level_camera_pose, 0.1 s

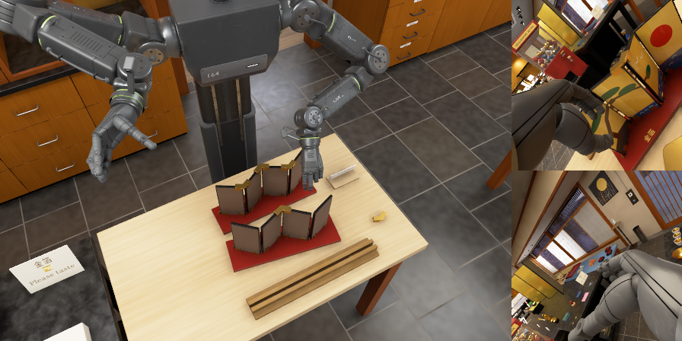R -246 543 435, 54 12 -83, -84 5 -54, 81, tips 13 -10 103, 18 89 104, 3 90 105, -11 90 102, -24 88 86. L 125 1038 718, 7 98 -20, 1 20 98, 30, tips 13 -18 105, 20 -60 106, 5 -61 106, -8 -34 55, -18 -33 50. Base. Camera 2011, -3 80 60, 100 4 0
R438636359554512417416505446081t500500500i500500500m500500500r500500500l500500500 L531759429507598480501520598030t500500500i500500500m500500500r500500500l500500500 B500500500

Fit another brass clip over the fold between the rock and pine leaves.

R438636359554512417416506446081 L540767443509598480511519598029r500500499
